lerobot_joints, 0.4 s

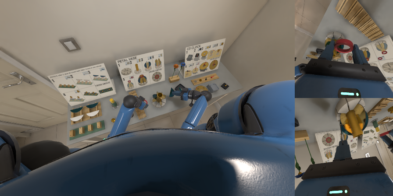R joints 43 -6 109 58 -100 -68, 430 -285 161, 53 65 -55, -68 71 19, 1. L joints -37 -7 126 5 -95 -11, 374 -27 173, 28 -32 -90, 75 66 0, 57. Torso joints 733. Base. Camera 91 -11 857, 43 -7 -90, -16 -99 0
{"right_j1.pos": 42.5, "right_j2.pos": -6.3, "right_j3.pos": 108.8, "right_j4.pos": 57.6, "right_j5.pos": -99.7, "right_j6.pos": -68.2, "right_grip.pos": 1, "left_j1.pos": -36.5, "left_j2.pos": -7.0, "left_j3.pos": 126.3, "left_j4.pos": 5.0, "left_j5.pos": -94.5, "left_j6.pos": -10.8, "left_grip.pos": 60, "t1.pos": 732.7, "forward.pos": 0.0, "left.pos": 0.0, "turn_left.pos": 0.0}

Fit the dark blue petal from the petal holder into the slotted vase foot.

{"right_j1.pos": 49.3, "right_j2.pos": -12.0, "right_j3.pos": 102.7, "right_j4.pos": 64.0, "right_j5.pos": -101.9, "right_j6.pos": -94.0, "right_grip.pos": 0, "left_j1.pos": -36.5, "left_j2.pos": -7.0, "left_j3.pos": 126.2, "left_j4.pos": 5.0, "left_j5.pos": -94.5, "left_j6.pos": -10.8, "left_grip.pos": 50, "t1.pos": 732.7, "forward.pos": -0.1, "left.pos": -0.1, "turn_left.pos": 0.0}
